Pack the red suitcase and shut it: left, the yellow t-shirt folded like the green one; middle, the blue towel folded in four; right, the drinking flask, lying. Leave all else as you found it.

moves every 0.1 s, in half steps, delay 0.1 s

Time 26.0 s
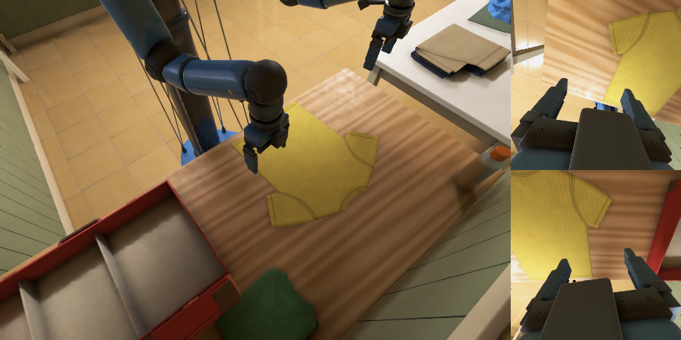C559 R501638337500600500432500427094e440601384 L585630418500600500432500427094e522597460

hold
R501502490497504499500
R503506476495508496500
R507512457491514494500
R511516437487522494500
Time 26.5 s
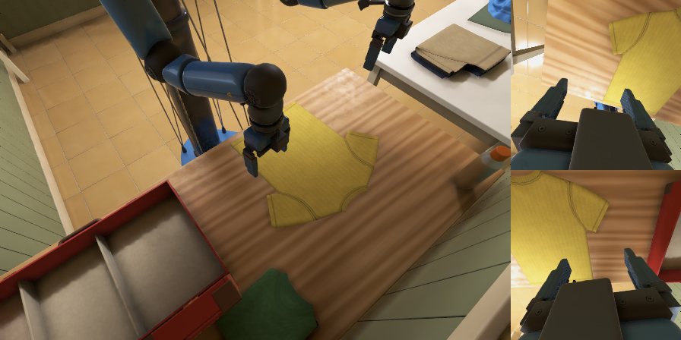C559 R502640332502600496427499431094e440601383 L585630418500600500432500427094e522597460

R512518427486526493500
R512518427485524491500
R512518427483524492500
R512516427483526492500
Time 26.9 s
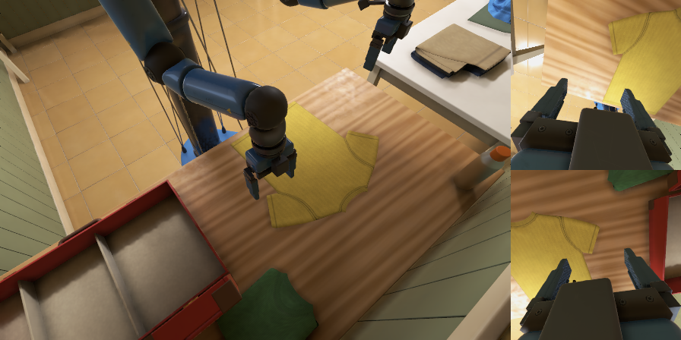C559 R505644318506599486417497445094e442599379 L586630418500600500432500427094e522597460

R510516428485526491500
R510516428485524491500
R511518426483524492500
R511518426483526492500
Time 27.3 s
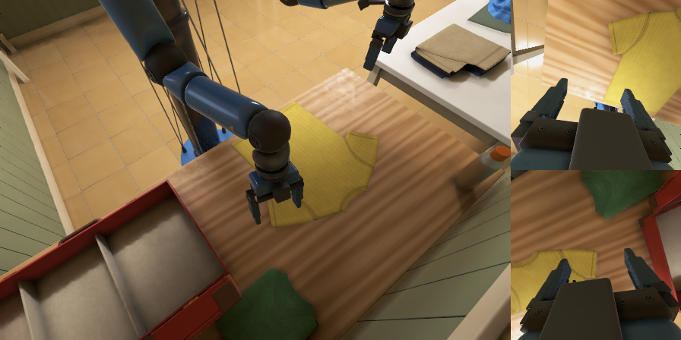C559 R507648301507596473407496462094e445596374 L585630418500600500432500427094e522597460

R512516427485526491500
R510516428485526491500
R509514437486522493500
R507510452489516495500
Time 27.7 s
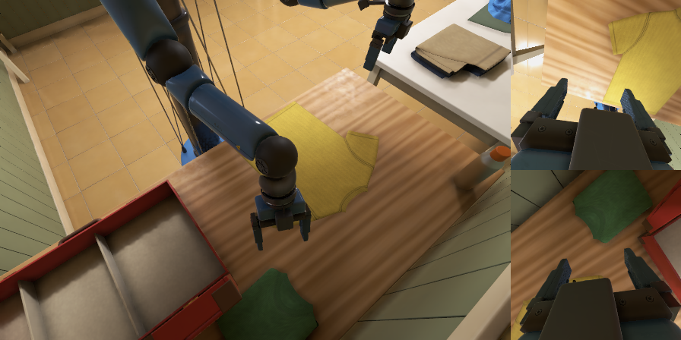C559 R509652285506592461402499482094e450590366 L585630418500600500432500427094e522597460

R504504473493510497500
R501500490
hold
L498498501
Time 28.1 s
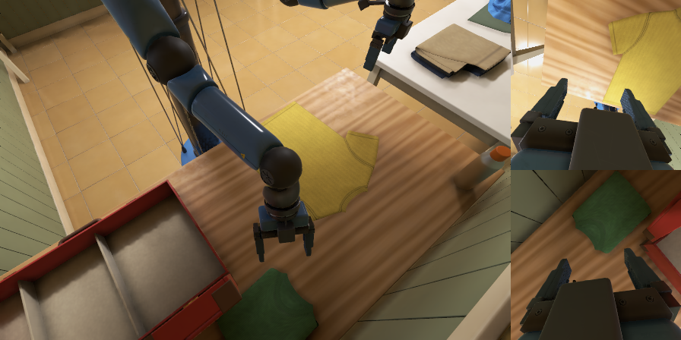C559 R510653280505590457401500488094e453586362 L586630418500600500432500427094e522597460

hold
hold
hold
B502502498
B507508494
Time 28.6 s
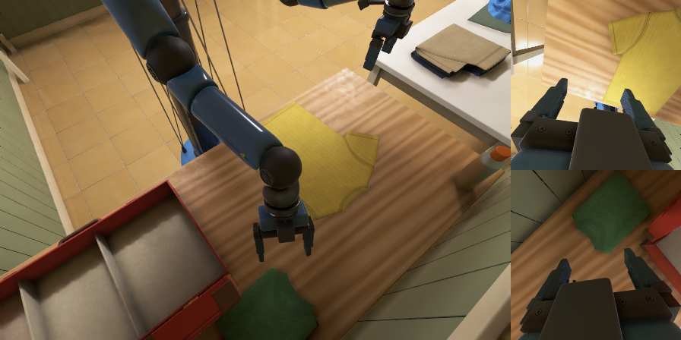C559 R510653280505590457401500488094e453586363 L585630418500600500432500427094e522597460

B515515489
B521522484
B525526481
B526527480
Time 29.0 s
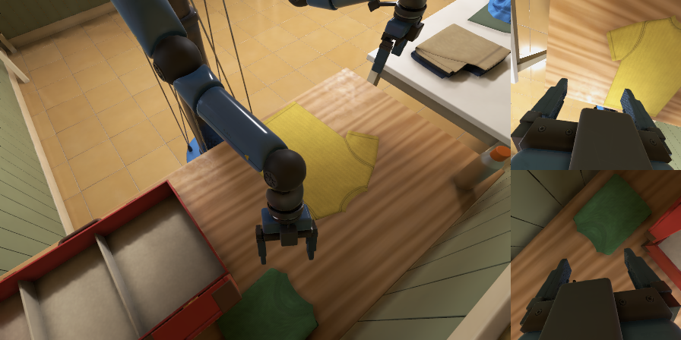C559 R512652278504590457400500492094e458586362 L593630412500600500429500430094e530597457

B525526481
B522523482
R493498500499500498500 B516517486
B509509492
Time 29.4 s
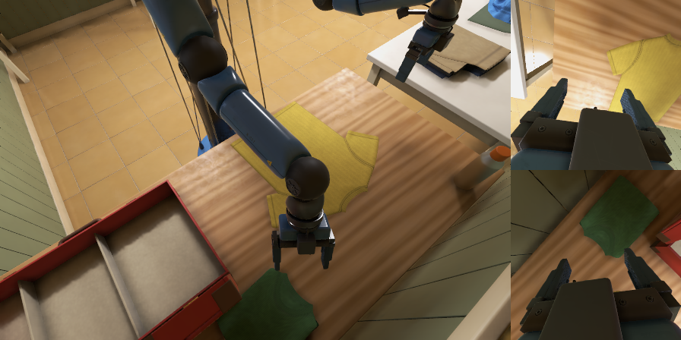C559 R519653274501590456400500498094e470586362 L608631403499600500425500434094e549597451

hold
hold
hold
hold
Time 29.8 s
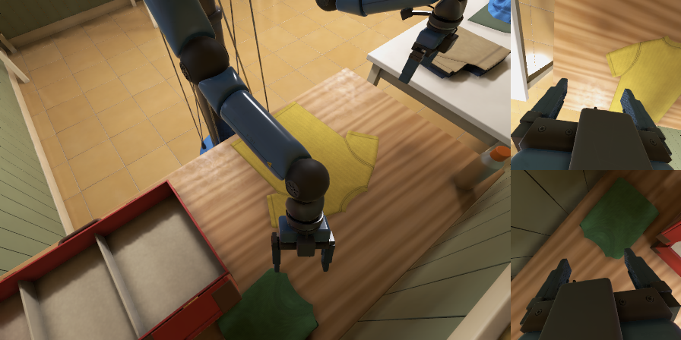C559 R518653273501590456400500498094e470586362 L608630402500600500424500435094e549597451

hold
hold
R513498516500498500460 L493502504499500498460 B500500500
R523494535500494500460 L478502510498500497460
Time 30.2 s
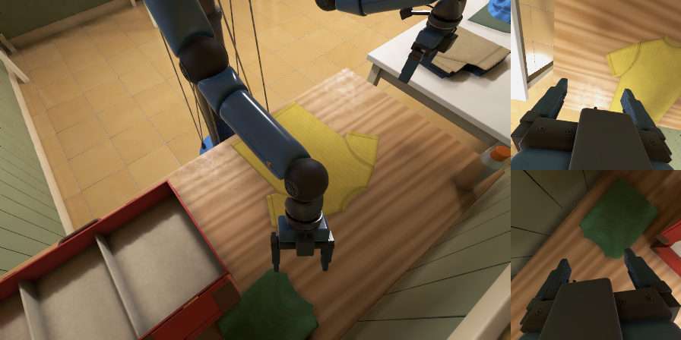C559 R519653274501590456400500498094e470586362 L608630403500600500424500434094e549597451

R534492554500490500460 L461504516495500496460
R544490570501488502500 L451504520495500496500
R550488575503488501460 L451504523495500496460
R551490574503488501472 L455504523495500496463
